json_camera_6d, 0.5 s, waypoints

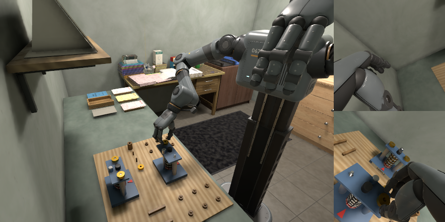R -10 131 835, -1 88 48, -81 27 -52, 25, tips 17 24 123, 25 67 124, 6 64 123, -14 43 57. L 191 -64 305, -1 88 48, 76 -31 58, 96, tips 17 13 122, 29 -106 123, 6 -107 125, -18 -107 121. Base. Camera 674, 1 -88 -48
{"right": {"position": [-0.010, 0.131, 0.835], "rotation": [0.586, 0.393, -0.709, -0.810, 0.271, -0.520], "gripper": 0.025, "thumb": [0.017, 0.024, 0.123], "index": [0.025, 0.067, 0.124], "middle": [0.006, 0.064, 0.123], "ring": [-0.014, 0.043, 0.057]}, "left": {"position": [0.191, -0.064, 0.305], "rotation": [-0.653, -0.372, 0.660, 0.757, -0.309, 0.576], "gripper": 0.096, "thumb": [0.017, 0.013, 0.122], "index": [0.029, -0.106, 0.123], "middle": [0.006, -0.107, 0.125], "ring": [-0.018, -0.107, 0.121]}, "base": [0.000, 0.000, 0.000]}

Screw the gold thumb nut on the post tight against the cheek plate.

{"right": {"position": [-0.009, 0.132, 0.835], "rotation": [0.998, 0.032, -0.051, -0.060, 0.475, -0.878], "gripper": 0.031, "thumb": [0.017, 0.022, 0.123], "index": [0.025, 0.070, 0.124], "middle": [0.006, 0.069, 0.124], "ring": [-0.013, 0.040, 0.066]}, "left": {"position": [0.191, -0.062, 0.304], "rotation": [-0.654, -0.372, 0.659, 0.757, -0.310, 0.576], "gripper": 0.096, "thumb": [0.017, 0.013, 0.122], "index": [0.029, -0.106, 0.123], "middle": [0.006, -0.107, 0.125], "ring": [-0.018, -0.107, 0.121]}, "base": [0.000, 0.000, 0.000]}
